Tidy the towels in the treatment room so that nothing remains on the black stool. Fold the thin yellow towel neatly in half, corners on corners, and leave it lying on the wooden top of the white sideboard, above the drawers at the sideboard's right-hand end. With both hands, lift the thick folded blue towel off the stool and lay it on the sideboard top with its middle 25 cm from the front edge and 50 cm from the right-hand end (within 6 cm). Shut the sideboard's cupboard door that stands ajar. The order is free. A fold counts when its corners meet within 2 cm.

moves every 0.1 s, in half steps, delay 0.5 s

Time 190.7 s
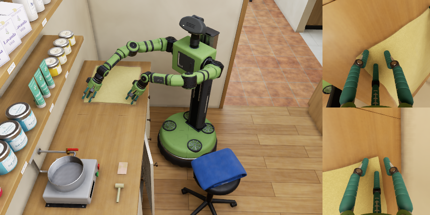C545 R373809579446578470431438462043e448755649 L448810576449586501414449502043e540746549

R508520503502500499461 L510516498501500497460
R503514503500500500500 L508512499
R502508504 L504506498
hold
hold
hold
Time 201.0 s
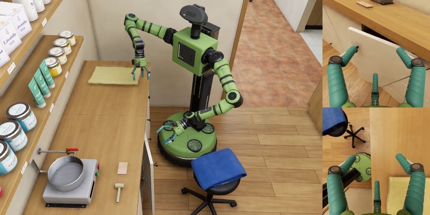C545 R471787600510589456411488456098e445726690 L501828497418534454443441557098e603771532

R590530450495500483500e509516412 L450510488
R590530450495502483500e512520413 L450500488
R588530451495502483500e513526417 L451498490
R583526455495502483500e515530425 L451500490
R572522460496502484500e515532436 L453500491
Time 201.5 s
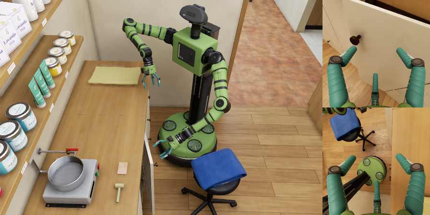C545 R490794589522586453410499456098e444728672 L494847489418534453443440557098e590784536

R552516470497502488500e513528452 L465502493
R535512481497502493500e510518468 L476500495
R520506490e503510486 L486498497
hold
R502500499499500498500
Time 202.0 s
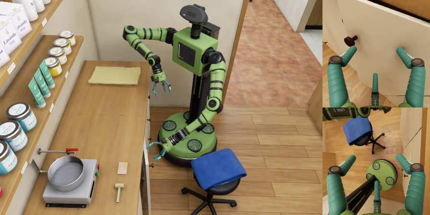C545 R509800579532581451410509457098e447733655 L483847487419534453443441556098e579786538

R500500500
hold
hold
R506502498 L517506495
R513506495501500497500 L538510487500498500500
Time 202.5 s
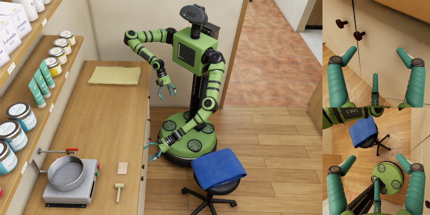C545 R515802575534579449410512458098e448736651 L479847486419534453443441556098e576787539

R528512489500500496500 L572518475501496497500
R543514478499500492500 L600518465502496495500
R556516473498502490500 L625510457505494491500
R564518467497502488500 L639494458506494489500e602456473
R568518466497504486500 L644470460506494489500e612436473
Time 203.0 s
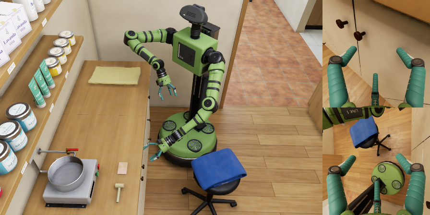C545 R516802575535579449410513458098e448736650 L481848486419534452442441556098e577787539

R568518466495504487500 L647452463507494486500
R568518466495504487500 L647440463507492486500
R569516467495504487500e532550457 L646436466509492485500
R569514467494504485500 L646434466509492485500
R565514469495504487500 L640436468509494485500
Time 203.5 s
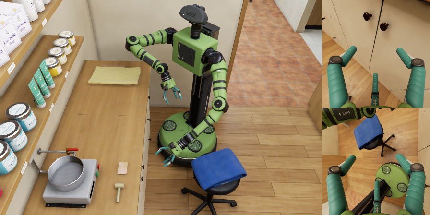C545 R527806569540575448411519459098e452744641 L507849477423540450436443552098e596781535

R552512474495504489500 L615448474506494489500
R537508480497502493500 L581460482503496492500e560478525
R527504487498502494500 L557474487504498494500e545496525
R522504491498502494500 L549478488502498495500e537500522
R521504489 L547478489502498495500e531492518
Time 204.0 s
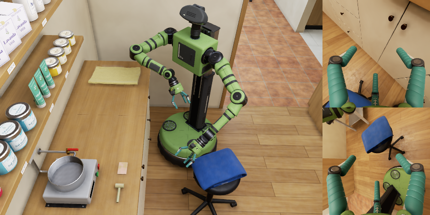C545 R542810562546569444412527460098e459755632 L538836470431551448428447544098e620764535

R524506490498502496500 L549476488502498495500e528484515
R534506484497502493500 L574464480503496492500
R547508478498504490500 L606452474506494489500
R562510472497504486500e544544475 L633438467507492486500
R568508470495504487500 L644434467507492486500
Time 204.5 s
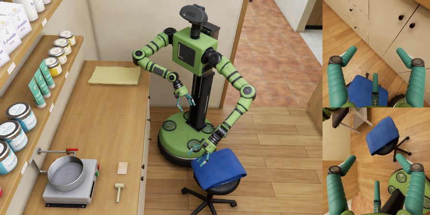C545 R548811558548566442413530461098e463761629 L553829466435556448424450541098e630761540

R568508472495504487500 L646432466507492486500
R567506473495506487500 L646432466507492486500
R561506475495506487500 L642434466507492486500
R555504477495504489500 L636440468508492488500
R544502482496504491500e537526489 L610450474507494491500e502474506
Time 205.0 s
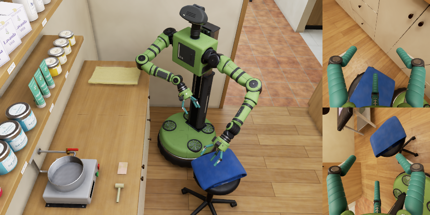C545 R558813554551561440414535463098e470769624 L575819461442563448418455536098e638749544

R531502485 L581462482505496491500
R517502493498502496500 L547480489
hold
hold
hold
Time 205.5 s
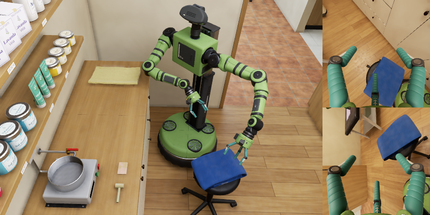C545 R571814548554555436416541464098e481778621 L604806454451570448413461529098e641739548

hold
R499502498
R502504495497500499500e507516506
R507508491e515534511
R511514485496500500500e527556519
R512522482496500500500e537570528
R509534481e548582537
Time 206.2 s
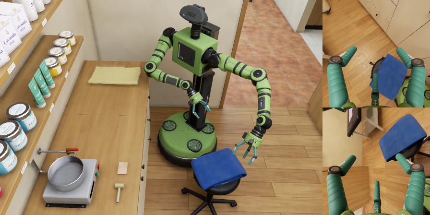C545 R573814547555553436417542465098e483779620 L610803453454572449411463528098e641738548

R507544484e554584543
R504554490e558582547
R505556496502502499500e558572546
R503554501503502501500e552558541
R502544504503502501500e540542533
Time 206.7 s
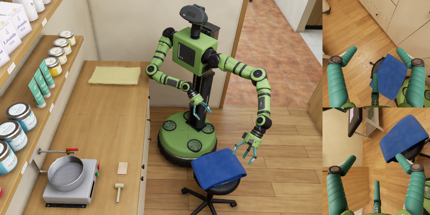C545 R575817545555552434417542463098e488790624 L610803453454572449411463527098e641738548

R502530504503500501500e526524522
hold
L500500500
hold
hold
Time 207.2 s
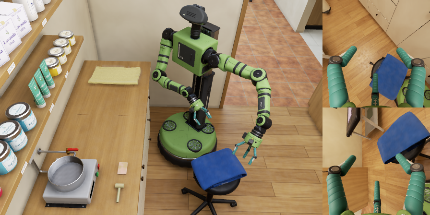C545 R576828543555552435417542464098e499804633 L610803453454572449411463527098e641738547

hold
R500506500e500508500 L500506500e501508502
R500516500e500518500 L500516500e501518502
R499530498e500530500 L500530500e500530500
R499540498e500540500 L500542500e500540500
R499552498e500548500 L500552500e500550500
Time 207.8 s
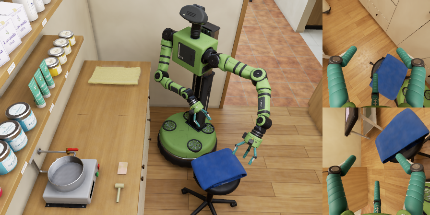C545 R576831544555553435417542464098e501806635 L610803453454572449411463527098e641738547

R500562500e501554502 L500562500e499558498
R500562500e501556502 L500562500e499558498
R500560500e501556502 L500560500e499556498
R500554500e500554500 L500554500e500554500
R500554500e500554500 L500552500e500554500
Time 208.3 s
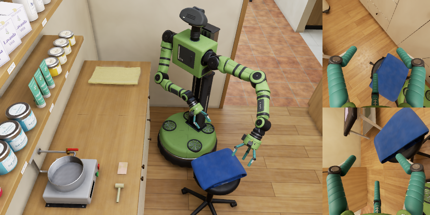C545 R576837544555553435417542464098e501812635 L610810453454572449411463527098e641745548

R500554500e500554500 L500552500e500554500
R500556500e500554500 L500556500e500554500
R500552500e500554500 L500554500e500554500
R500554500e500554500 L500554500e500554500
R500554500e500554500 L500554500e500554500
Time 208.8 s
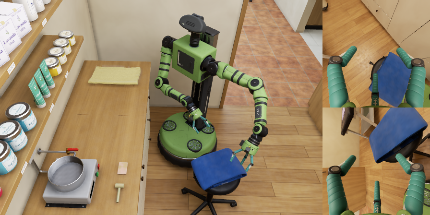C545 R576850544555553435417542464098e501824635 L610822453454572449411463527098e641757547

R500552500e500554500 L500552500e500554500
R500554500e500554500 L500552500e500554500
R500554500e500554500 L500554500e500554500
R500554500e500554500 L500554500e500554500
R500552500e500554500 L500554500e500554500
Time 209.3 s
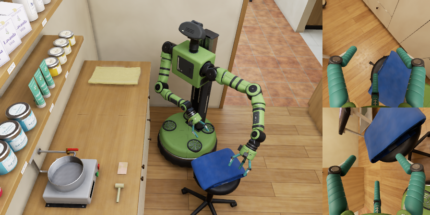C545 R576862544555553435417542464098e501835635 L610834453454572449411463527098e641768547

R500554500e500554500 L500554500e500554500
R500552500e500554500 L500552500e500552500
R500554500e500554500 L500554500e500554500
R500552500e500554500 L500552500e500554500
R500554500e500554500 L500554500e500554500
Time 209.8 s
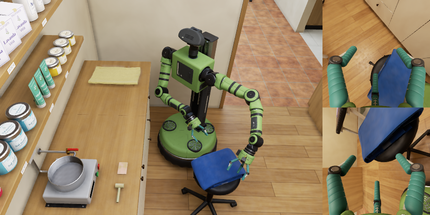C545 R576873544555553435417542464098e501847635 L610846453454572449411463527098e641780547

R500550500e500552500 L500550500e500552500
R500544500e497550499 L500544500e501548502
R500534500e497544497 L500532500e501540502
R500520500 L500520500
hold
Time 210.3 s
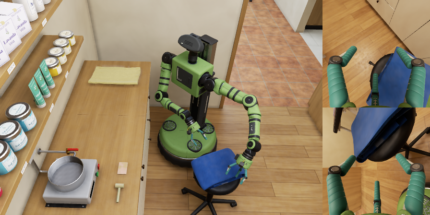C545 R576884544555553435417542464098e501858635 L610857453454572449411463527098e641791547

hold
hold
hold
L503516492
L504532483
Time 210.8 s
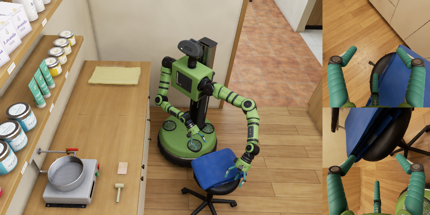C545 R576891544555553435417542464098e501866634 L610863453454572449411463527098e641799548

R500502500 L505558476
L505576476
L503580490501504502500
L499570509499510503500
L495550535498522505500
L492530555497532508500
